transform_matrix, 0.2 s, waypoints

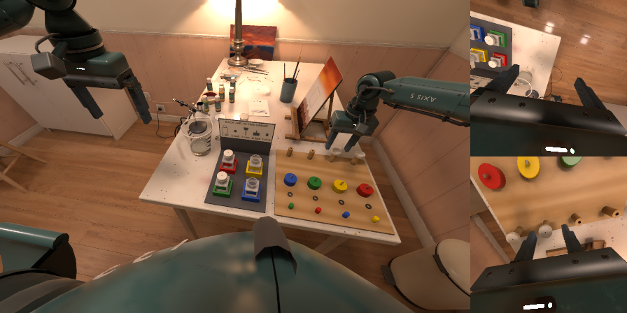R 571 -259 85, -1 0 -100, 2 100 0, 50. L 390 314 270, 0 0 -100, 0 100 0, 110. Base. Camera 107 12 493, 66 11 -74, 16 -99 0
right matrix: -1.000 0.022 -0.009 0.571 0.022 1.000 0.004 -0.259 0.009 0.004 -1.000 0.085; gripper: 0.050
left matrix: -1.000 -0.001 0.000 0.390 -0.001 1.000 -0.001 0.314 0.000 -0.001 -1.000 0.270; gripper: 0.110
base: 0.000 0.000 0.000

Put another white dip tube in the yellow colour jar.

right matrix: -1.000 0.023 -0.006 0.576 0.023 1.000 0.001 -0.267 0.006 0.001 -1.000 0.084
left matrix: -1.000 -0.001 -0.001 0.390 -0.001 1.000 -0.001 0.314 0.001 -0.001 -1.000 0.270
